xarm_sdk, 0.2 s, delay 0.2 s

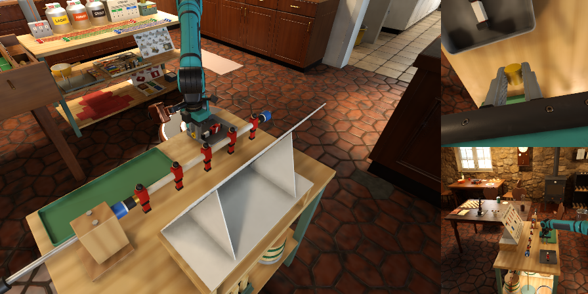R 662 63 86, 1 -1 -100, 71 71 0, 22. Base. Camera 1393 177 672, -75 -2 -66, -2 100 0
arm.set_servo_cartesian([661.6, 63.2, 86.0, -180.0, 0.6, 134.9])
arm.set_gripper_position(171)
base.move(0.0, 0.0, 0.0)

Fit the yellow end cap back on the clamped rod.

arm.set_servo_cartesian([597.0, 169.3, 112.9, -180.1, 0.1, 134.9])
arm.set_gripper_position(94)
base.move(0.0, -0.1, 0.0)
